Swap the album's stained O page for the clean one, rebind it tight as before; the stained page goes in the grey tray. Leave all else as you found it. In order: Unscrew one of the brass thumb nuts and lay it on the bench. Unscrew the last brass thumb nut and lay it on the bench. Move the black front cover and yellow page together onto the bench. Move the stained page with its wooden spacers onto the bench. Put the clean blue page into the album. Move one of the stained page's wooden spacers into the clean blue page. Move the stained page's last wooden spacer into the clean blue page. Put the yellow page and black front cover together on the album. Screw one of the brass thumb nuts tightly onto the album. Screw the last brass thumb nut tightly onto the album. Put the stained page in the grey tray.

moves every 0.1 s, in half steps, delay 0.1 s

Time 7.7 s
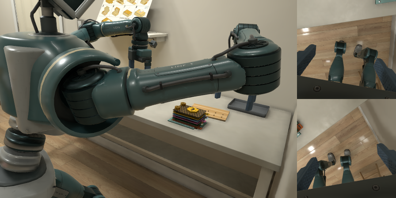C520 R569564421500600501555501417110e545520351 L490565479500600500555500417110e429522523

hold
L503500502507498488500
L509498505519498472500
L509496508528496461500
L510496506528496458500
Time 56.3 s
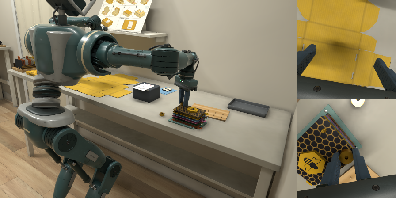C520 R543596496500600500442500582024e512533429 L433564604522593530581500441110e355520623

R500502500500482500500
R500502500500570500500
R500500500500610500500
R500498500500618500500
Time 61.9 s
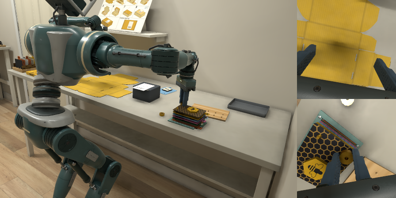C520 R543596496500600499462501592023e512533429 L433564604522593530581500441110e355521623

R500500500502398501511
R500500500502482501500
R500502500500572500500
R500502500500610500500
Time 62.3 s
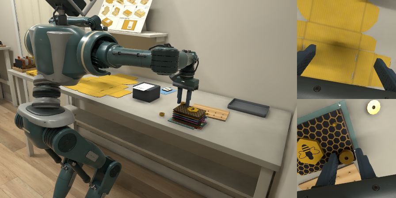C520 R543596496500600500431500572034e512533429 L433564604522593530581500441110e355521623

R499500502500616500500
R500498500500618500500
R500500500498618499500
R500500500498616499500
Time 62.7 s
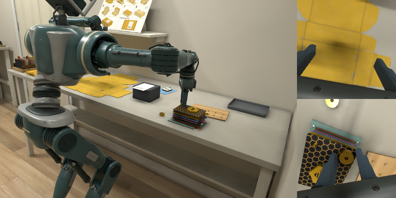C520 R544596496500600500513500599034e512533429 L433564604522593530581500441110e355521623

R500500500500616500500
R500500500500618500500e502506501
R500500500499618502500
R500500500500618500500
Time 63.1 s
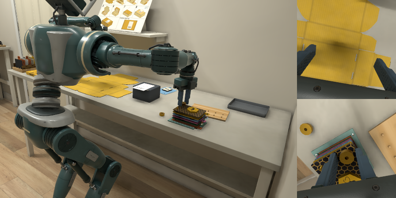C520 R543596496500600500585500552034e512533429 L433564604522593530581500441110e355520623

R498500499498616499500
R500500500498618499500
R500500500499618502500
R500500500500618500500
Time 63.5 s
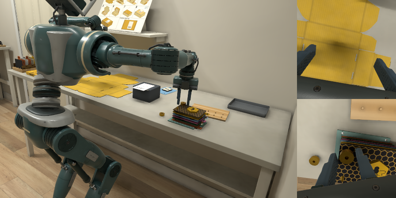C520 R543596496500600500594500466034e512533429 L433564604522593530581500441110e355520623

R500500500498618499500
R500500500498618499500
R500500500500618500500
R500500500500618500500
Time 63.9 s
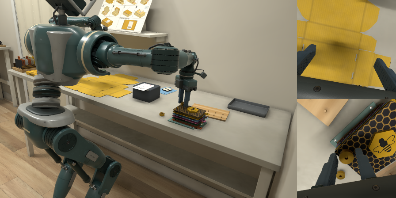C520 R543596496500600500532500405034e512532429 L433564604522593530581500441110e355520623

R500500500500616500500
R500500500500618500500e502508501
R500500500497618501500
R500500500498620499500
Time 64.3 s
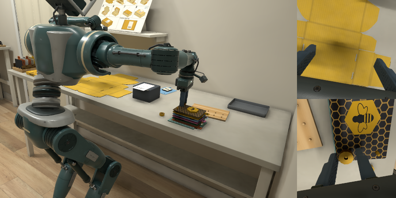C520 R543596496500600500447500415034e511533429 L433564604522593530581500441110e355520623

R500500500498618499500
R500500500500618500500
R500500500500600500484
R500500500500518500500
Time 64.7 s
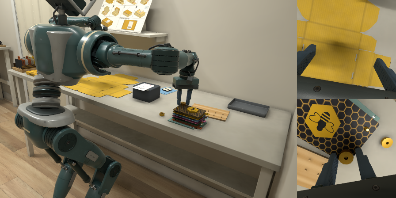C520 R543596496500600500401500488033e512533429 L433564604522593530581500441110e355520623

R500500500500430500500
R500500500502390501500
R500500500502380501500
R500500500502380501492
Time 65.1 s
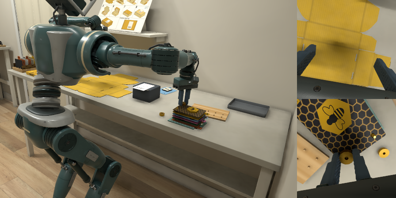C520 R543596496500600500419499442024e512533429 L433564604522593530581500441110e355520623

R500500500502382501500
R500500500502382501500
R500500500502382501500
R500500500502384501500
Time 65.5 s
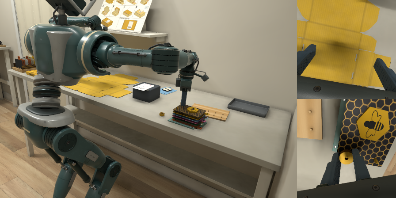C520 R543596496500600499495499400023e512533429 L433564604522593530581500441110e355520623

R500500500502384501500
R500500500502382501500e499506497
R500500500502382501500
R500500500503382502500
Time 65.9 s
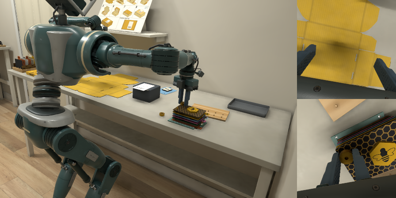C520 R543596496500600499575499434023e512533429 L433564604522593530581500441110e355520623

R500500500502382501500
R500502500502382501500
R500500500501382503500
R500500500501382503500
